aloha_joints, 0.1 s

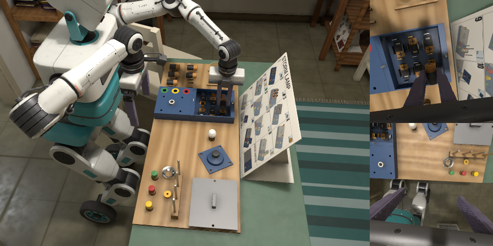R joints -28 134 66 115 -44 96 -118, 316 -197 283, 0 0 -100, 0 -100 0, 128. L joints 111 3 -124 56 127 -78 137, 570 54 92, -1 1 -100, 100 7 -1, 25. Torso joints 256. Base. Camera 604 -866 1049, -13 63 -77, 98 19 -2
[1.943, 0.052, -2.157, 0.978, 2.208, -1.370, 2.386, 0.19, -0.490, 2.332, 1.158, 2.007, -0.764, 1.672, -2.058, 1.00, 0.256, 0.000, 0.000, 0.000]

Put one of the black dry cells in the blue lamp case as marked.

[1.909, 0.043, -2.166, 0.974, 2.186, -1.334, 2.416, 0.14, -0.490, 2.331, 1.158, 2.007, -0.764, 1.672, -2.059, 1.00, 0.256, 0.000, 0.000, 0.000]
